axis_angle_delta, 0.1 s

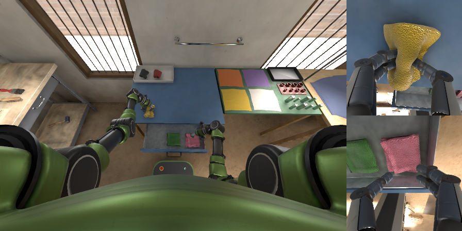R 365 -194 787, 0 9 -100, -1 -100 -9, 46, tips 0 -32 146, 12 31 146, -12 31 146. L 613 228 792, 0 2 -100, -1 -100 -2, 23, tips 0 20 144, 12 -20 146, -12 -20 145. Base. Head 0 63. Camera 97 0 1704, 45 0 -89, 0 -100 0

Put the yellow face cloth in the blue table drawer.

right position: 0.0 0.0 0.0; gripper: 4.6; thumb: 0.0 0.0 0.0; index: 0.0 0.0 0.0; middle: 0.0 0.0 0.0
left position: -0.1 -0.1 0.7; gripper: 0.8; thumb: 0.0 -0.4 -0.1; index: 0.0 0.4 -0.1; middle: 0.0 0.2 -0.1
base: 0.0 0.0 0.0
head: 0.1 0.0
